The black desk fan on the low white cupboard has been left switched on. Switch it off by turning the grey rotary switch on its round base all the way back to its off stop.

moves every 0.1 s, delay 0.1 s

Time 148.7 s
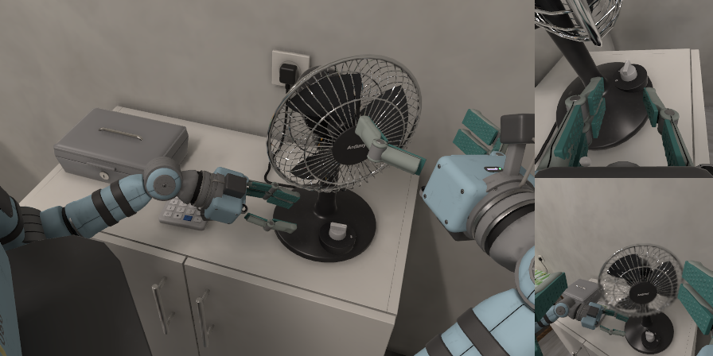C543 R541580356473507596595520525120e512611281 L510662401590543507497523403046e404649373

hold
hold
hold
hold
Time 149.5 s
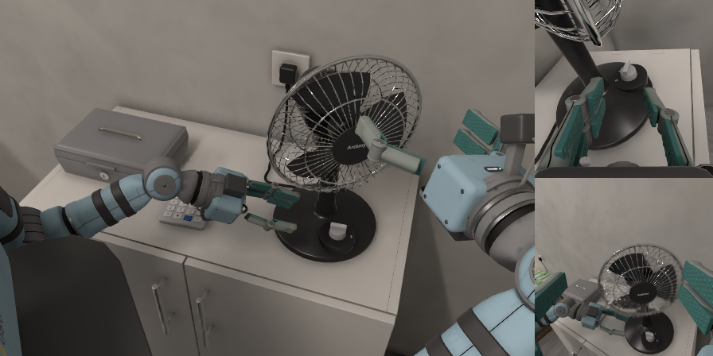C543 R541580356473507596595520525120e512611281 L510662401590543507497523403046e404649373

hold
hold
hold
hold
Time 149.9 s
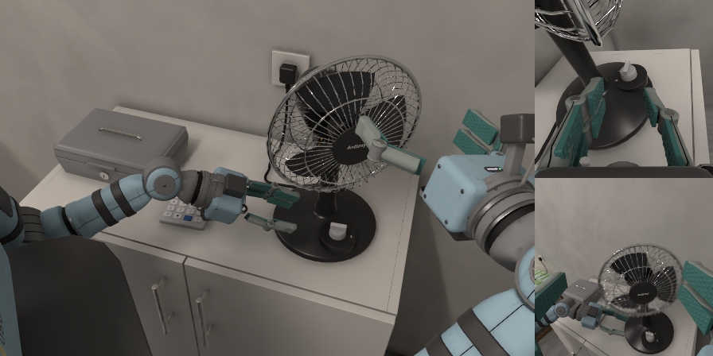C543 R541580356473507596595520525120e512611281 L510662401590543507497523403046e404649373

hold
hold
hold
hold
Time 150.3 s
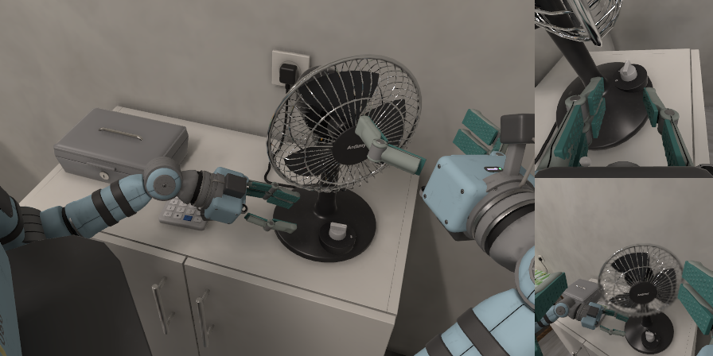C543 R541580356473507596595520525120e512611281 L510662401590543507497523403046e404649373

hold
hold
hold
hold
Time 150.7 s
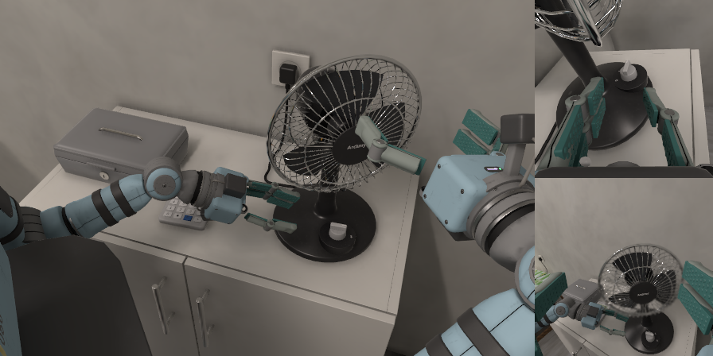C543 R541580356473507596595520525120e512611281 L510662401590543507497523403046e404649373

hold
hold
hold
hold
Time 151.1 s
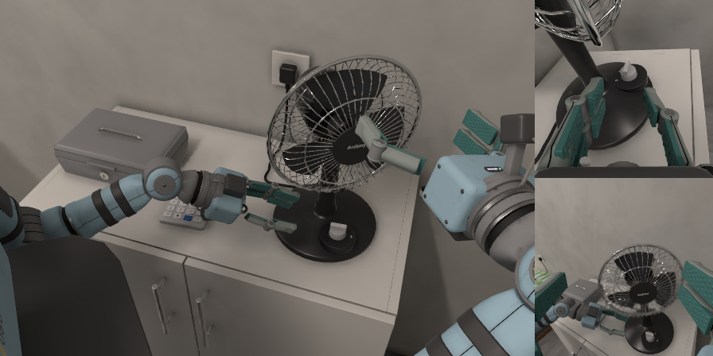C543 R541580356473507596595520525120e512611281 L510662401590543507497523403046e404649373

hold
hold
hold
hold
